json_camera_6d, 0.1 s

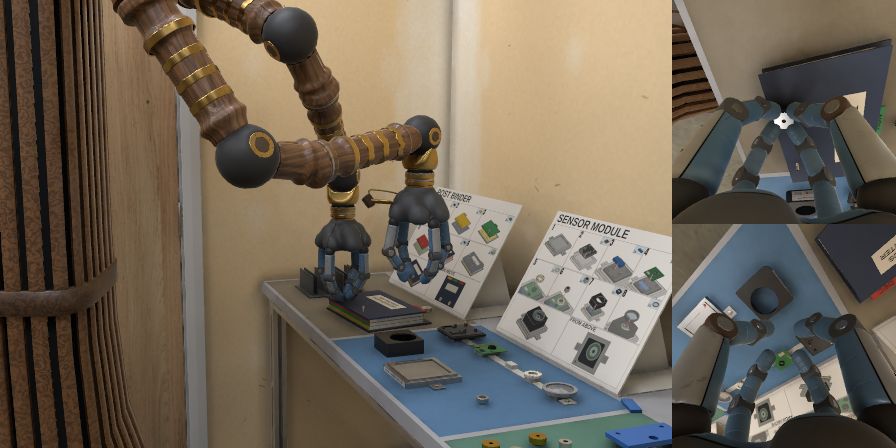R 169 100 1681, -1 99 17, 90 -7 42, 40, tips 0 -30 179, 30 0 179, 0 29 178, -30 0 179. L 17 164 1947, 0 99 16, 54 -13 83, 17, tips 0 18 178, 19 0 178, 1 -19 178, -19 0 178. Base. Camera 525, 0 -99 -16
{"right": {"position": [0.169, 0.100, 1.681], "rotation": [-0.426, -0.158, 0.891, 0.905, -0.067, 0.420], "gripper": 0.040, "thumb": [0.000, -0.030, 0.179], "index": [0.030, 0.000, 0.179], "middle": [0.000, 0.029, 0.178], "ring": [-0.030, 0.000, 0.179]}, "left": {"position": [0.017, 0.164, 1.947], "rotation": [-0.842, -0.083, 0.533, 0.540, -0.135, 0.831], "gripper": 0.017, "thumb": [0.000, 0.018, 0.178], "index": [0.019, 0.000, 0.178], "middle": [0.001, -0.019, 0.178], "ring": [-0.019, 0.000, 0.178]}, "base": [0.000, 0.000, 0.000]}

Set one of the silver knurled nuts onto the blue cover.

{"right": {"position": [0.169, 0.100, 1.680], "rotation": [-0.426, -0.157, 0.891, 0.905, -0.066, 0.421], "gripper": 0.040, "thumb": [0.000, -0.030, 0.179], "index": [0.031, 0.000, 0.179], "middle": [0.000, 0.030, 0.179], "ring": [-0.029, 0.000, 0.179]}, "left": {"position": [0.017, 0.166, 1.947], "rotation": [-0.772, -0.098, 0.629, 0.636, -0.120, 0.762], "gripper": 0.003, "thumb": [0.000, 0.007, 0.172], "index": [0.003, 0.000, 0.169], "middle": [0.001, -0.002, 0.169], "ring": [-0.004, 0.000, 0.170]}, "base": [0.000, 0.000, 0.000]}
